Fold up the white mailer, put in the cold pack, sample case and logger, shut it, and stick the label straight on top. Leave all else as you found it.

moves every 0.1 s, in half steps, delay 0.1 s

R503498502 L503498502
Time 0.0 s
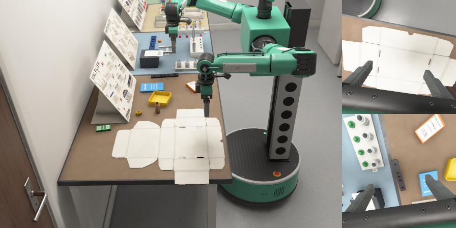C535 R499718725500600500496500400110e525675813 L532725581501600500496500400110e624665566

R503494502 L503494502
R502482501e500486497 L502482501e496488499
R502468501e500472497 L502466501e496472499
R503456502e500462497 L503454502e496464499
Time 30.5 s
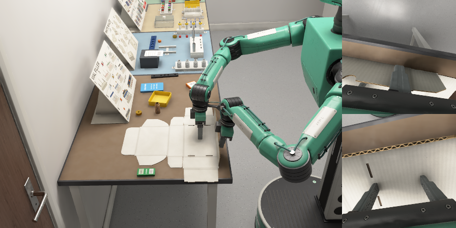C535 R526765590499600499496499400090e570696671 L550758552477597507495506400000e599703463

L525526439509498531500
L487522433508498533500
L453512439509498529500
L440504464513500509500
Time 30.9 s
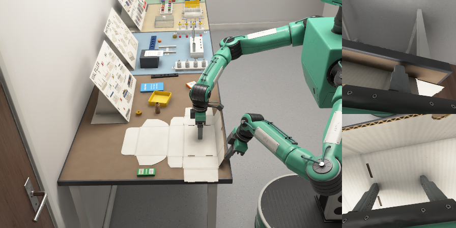C535 R526765590499600499496499400090e570696671 L549762538455589513494511401000e616701451

L437500488517502487500e485484504
L437496516516504477500
L442496535514504478500
L457498555506504482500
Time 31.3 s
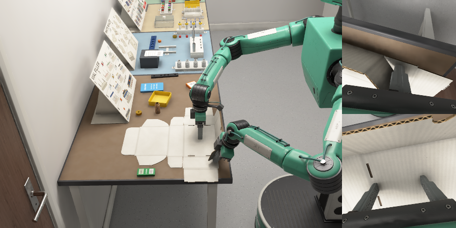C535 R526765590499600499496499400090e570696671 L535763540467591524494524403000e610700454

L473496567497502490500
L498498568491502496500
L517498562487500501500
L531498550487500501500
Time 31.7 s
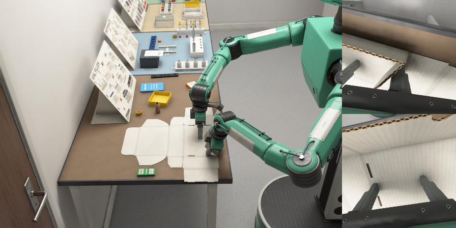C535 R526765590499600499496499400090e570696671 L533762553472594519494518402000e598704464

L536500539490500500500
L534502532494500501500
L520502524
L478498499498500493500e482492514
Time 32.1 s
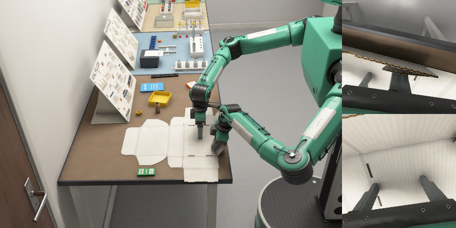C535 R526765590499600499496499400090e570696671 L539763559471595515494514401000e596706468

L438494472493500485500e473478517
L418492460492502484500
L416496459492502484500
L423498449491500486500
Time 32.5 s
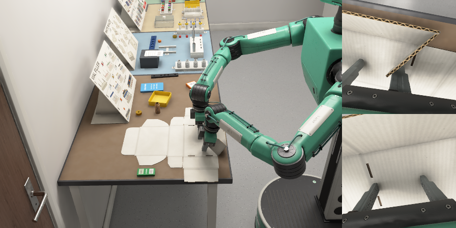C535 R526765590499600499496499400090e570696671 L524762552482598510494509401000e589702473

L429500438491500486500
L436502431493502485500
L437502430493502485500
L440504429491500486500
